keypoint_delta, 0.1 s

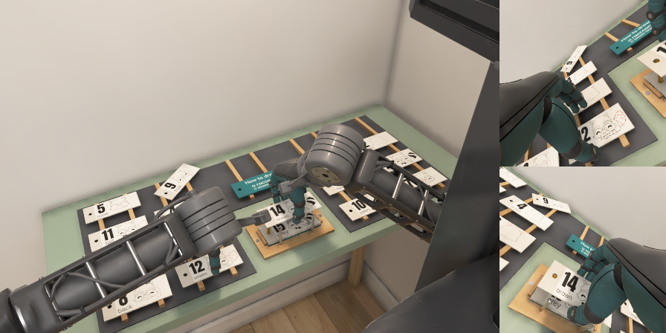R 42 581 576, -3 100 -1, -41 0 91, 48, tips 15 16 125, 24 79 126, 7 79 125, -10 40 64. L -114 596 485, -1 100 2, 43 2 -90, 62, tips 15 -8 125, 24 -85 126, 7 -85 126, -10 -40 66. Base. Camera 1469, -4 63 77, 100 6 0

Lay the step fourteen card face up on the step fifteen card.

R500505500498500504502500496t500502500i500499500m500499500r500500500 L500500500502500496498499504t500501500i500500500m500500500r500500500
